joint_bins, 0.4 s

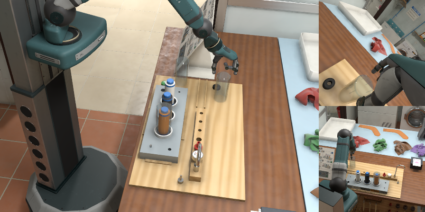R joints -24 48 94 2 0, 637 278 159, 0 0 -100, 91 41 0, 48, tips 15 5 124, 15 91 126, 6 44 74. Torso joints 776. Base. Camera 923 -1009 1096, -31 68 -66, 90 43 3

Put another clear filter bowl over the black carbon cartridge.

128 138 126 120 128 101 128 131 128 128 124 128 128 128 128 128 128 128 128
